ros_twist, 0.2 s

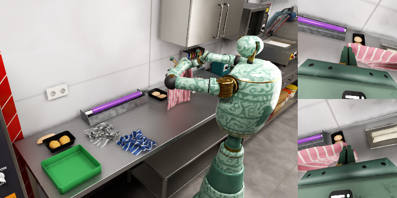R 577 -134 345, 75 0 -66, 0 -100 0, 3. L 579 129 346, 75 -1 -66, 0 -100 1, 2. Base. Camera -636 1445 1105, 64 -59 -48, -67 -74 3

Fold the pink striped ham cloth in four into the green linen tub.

right_twist: {linear: {x: -0.079, y: -0.001, z: -0.037}, angular: {x: 0.00, y: 0.21, z: 0.00}}
right_gripper: {position: 0.001}
left_twist: {linear: {x: -0.081, y: 0.001, z: -0.036}, angular: {x: 0.00, y: 0.18, z: -0.01}}
left_gripper: {position: 0.000}
cmd_vel: {linear: {x: 0.000, y: 0.000}, angular: {z: 0.00}}
